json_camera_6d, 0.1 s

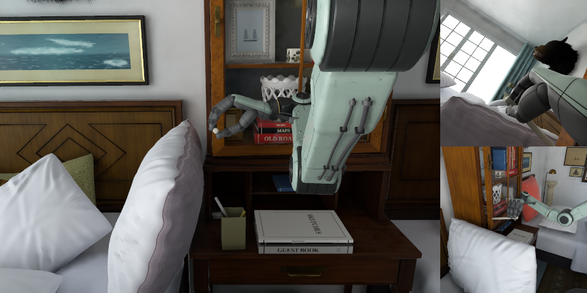R -9 -49 1010, -74 67 6, -67 -72 -18, 10, tips 20 40 148, 26 71 149, 5 67 150, -16 63 145. Camera 626, -1 -96 -27
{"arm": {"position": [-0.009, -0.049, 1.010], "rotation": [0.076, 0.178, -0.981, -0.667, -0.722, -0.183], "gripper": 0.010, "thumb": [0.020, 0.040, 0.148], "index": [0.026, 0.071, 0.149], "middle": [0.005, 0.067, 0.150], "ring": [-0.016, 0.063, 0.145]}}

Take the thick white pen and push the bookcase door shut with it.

{"arm": {"position": [-0.016, -0.051, 1.030], "rotation": [0.041, 0.204, -0.978, -0.708, -0.685, -0.172], "gripper": 0.000, "thumb": [0.019, 0.059, 0.142], "index": [0.026, 0.059, 0.145], "middle": [0.006, 0.061, 0.147], "ring": [-0.016, 0.062, 0.145]}}
